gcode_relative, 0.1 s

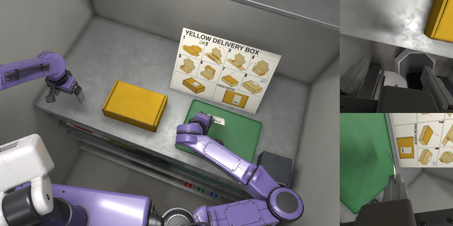R 479 -336 199, 61 -40 -68, 69 -13 71, 0. L 504 219 211, 0 0 -100, -20 -98 0, 94. Base. Camera 26 -209 1186, 42 3 -91, 13 -99 3

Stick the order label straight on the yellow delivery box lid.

T1 G91 G1 X3.1 Y23.2 Z-0.9 A0.0 B0.0 C0.0 S0.0
